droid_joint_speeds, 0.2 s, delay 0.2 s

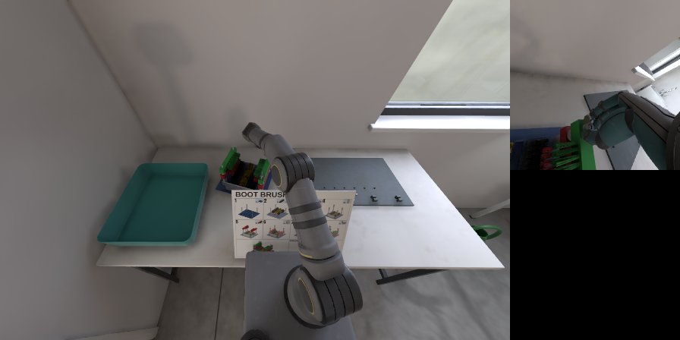R joints -16 55 6 59 -46 66 98, 625 85 142, 0 0 -100, 49 -87 0, 11, tips 14 26 104, 20 50 105, 5 49 105. Torso joints 580. Base. Head 0 50. Camera 17 160 748, 64 0 -77, 0 -100 0

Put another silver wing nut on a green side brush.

[0.03, 0.52, 0.02, -0.96, 0.06, 0.28, -0.37, 0.59, -0.001, -0.043, 0.000, 0.000, 0.044, 0.000, 0.000, 0.059, 0.001, 0.000, 0.000, 0.000, 0.00, 0.00, 0.00]
